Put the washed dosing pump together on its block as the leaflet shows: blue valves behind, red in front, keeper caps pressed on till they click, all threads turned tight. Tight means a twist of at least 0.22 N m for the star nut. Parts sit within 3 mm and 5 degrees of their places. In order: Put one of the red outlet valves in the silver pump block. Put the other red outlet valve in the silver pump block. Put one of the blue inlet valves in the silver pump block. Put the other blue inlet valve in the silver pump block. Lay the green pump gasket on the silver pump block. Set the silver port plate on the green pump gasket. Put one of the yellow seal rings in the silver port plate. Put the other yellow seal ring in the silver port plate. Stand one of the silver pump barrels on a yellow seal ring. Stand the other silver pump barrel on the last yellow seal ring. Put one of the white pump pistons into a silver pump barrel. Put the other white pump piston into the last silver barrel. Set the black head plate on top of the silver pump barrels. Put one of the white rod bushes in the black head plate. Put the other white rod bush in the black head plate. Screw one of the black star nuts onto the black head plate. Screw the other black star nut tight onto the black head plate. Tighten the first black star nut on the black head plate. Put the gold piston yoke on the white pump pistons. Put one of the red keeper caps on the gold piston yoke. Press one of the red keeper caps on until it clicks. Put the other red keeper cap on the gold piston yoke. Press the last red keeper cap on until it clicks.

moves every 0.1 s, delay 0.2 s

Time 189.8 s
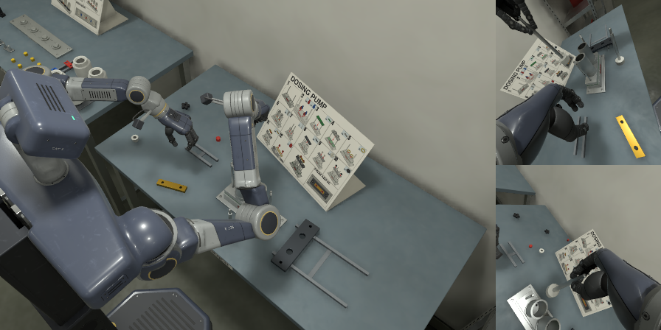C552 R501726462500600501533499595002t514537624i525554626m506554625r490543556l478542551e505732387 L445764480500600499402500521032t515477625i524430625m506430625r490460566l478461559e342708492

R512496458499496500500e519493458
R509502467499496501500e514496461
R506508478500495501500e506501470
R503511488e500508482
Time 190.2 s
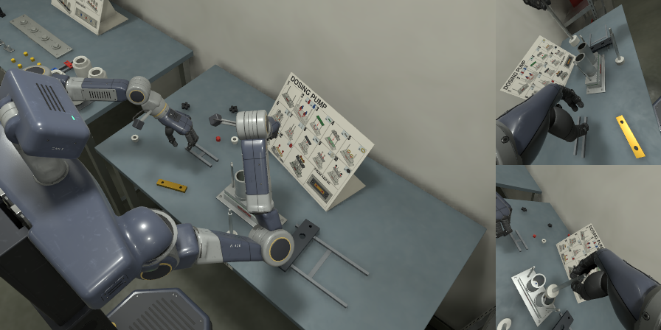C552 R507724443501600500526499597002t514537624i525554626m506554625r490543556l478542551e512732371 L445764480500600499402500521032t515477625i524430625m506430625r490460566l478461559e342708492

R501512495e497509492
R499509499499499500500
R499504500
R499500499500500500500
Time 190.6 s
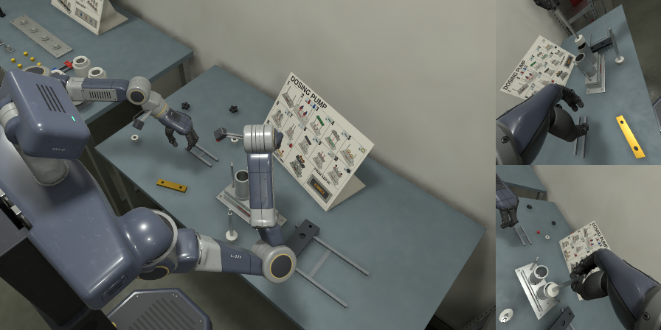C552 R508729438500600501522500597002t514537624i525554626m506554625r490543556l478542551e513734361 L445764480500600499402500521032t515477625i524430625m506430625r490460566l478461559e342708492

hold
hold
hold
hold
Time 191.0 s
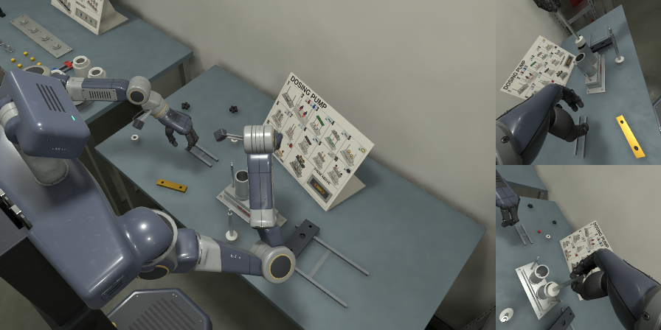C552 R508729438500600500522500598002t514537624i525554626m506554625r490543556l478542551e513735361 L445764480500600499402500521032t515477625i524430625m506430625r490460566l478461559e342708492

hold
hold
hold
Rt504512496i496490496m500498499
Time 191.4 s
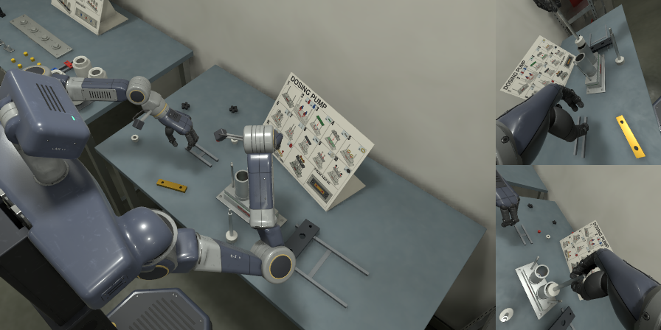C552 R508729438500600500522500598002t514537624i525554626m506554625r490543556l478542551e513735361 L445764480500600499402500521032t515477625i524430625m506430625r490460566l478461559e342708492

hold
hold
hold
hold
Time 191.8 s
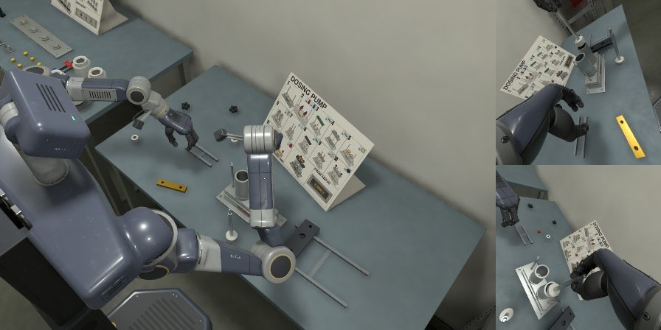C552 R508729438500600500522500598002t514537624i524555626m506554625r490543556l478542551e513735361 L445764480500600499402500521032t515477625i524430625m506430625r490460566l478461559e342708492

hold
R499499500 L499499500
hold
R499499499
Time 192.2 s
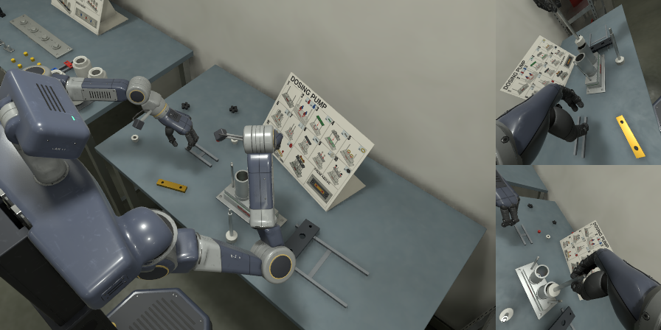C552 R508729438500600500522500598002t514537624i524555626m506554625r490543556l478542551e513735361 L445764480500600499402500521032t515477625i524430625m506430625r490460566l478461559e342708492

hold
hold
R499499500
R498500502
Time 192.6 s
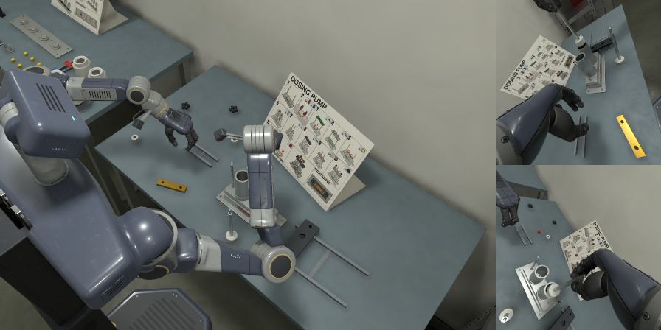C552 R508729439500600500522500598002t514537624i524555626m506554625r490543556l478542551e513735361 L445764480500600499402500521032t515477625i524430625m506430625r490460566l478461559e342708492

R497501504
R498502503
R499503500
R499504499
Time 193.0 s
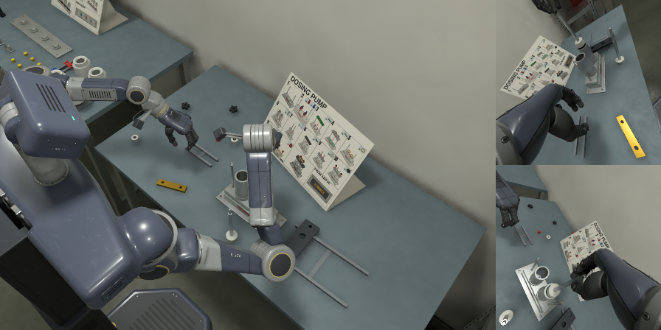C552 R508730440500600500522500598002t514537624i524555626m506554625r490543556l478542551e513735362 L445764480500600499402500521032t515477625i524430625m506430625r490460566l478461559e342708492

R499505498
R499505498
R499503499
hold
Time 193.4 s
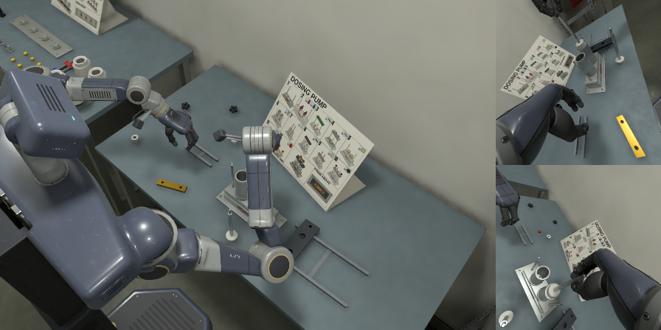C552 R508733440500600500522500598002t514537624i524555626m506554625r490543556l478542551e512736362 L445764480500600499402500521032t515477625i524430625m506430625r490460566l478461559e342708492

hold
R500500498
R501503496
R501508494
R501512495
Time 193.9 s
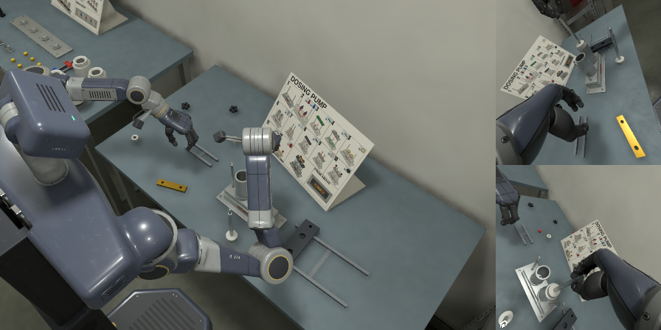C552 R508733440500600500522500598002t514537624i524555626m506554625r490543556l478542551e511737361 L445764480500600499402500521032t515477625i524430625m506430625r490460566l478461559e342708492

R500516497
R499523499t503512496m500499500
R499530499
R499529499
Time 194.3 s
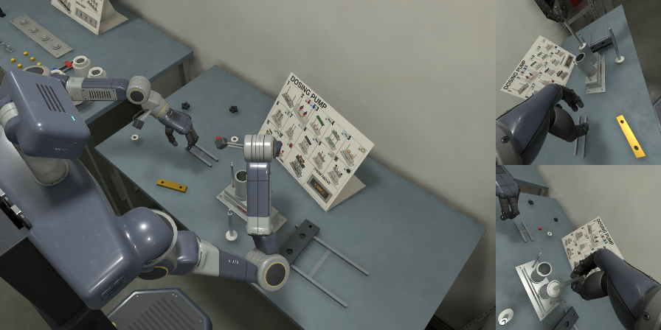C552 R508739439500600500522500598002t514537624i524555626m506554625r490543556l478542551e509742358 L445764480500600499402500521032t515477625i524430625m506430625r490460566l478461559e342708492

R499524499e488514490
R499518499e491510492
R500514498e493508494
R499512499e494507496
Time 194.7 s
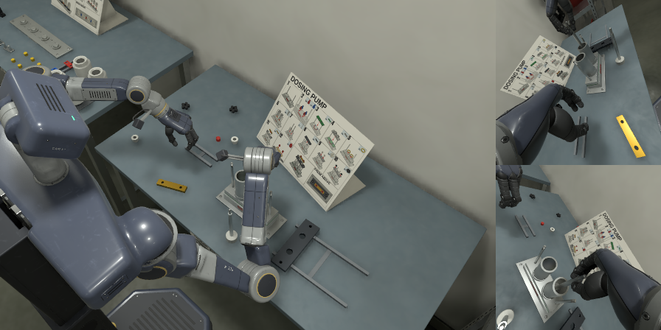C552 R508751439500600500522500598002t514537624i524555626m506554625r490543556l478542551e503750354 L445764480500600499402500521032t515477625i524430625m506430625r490460566l478461559e342708492

R499510499
R500505499
hold
hold
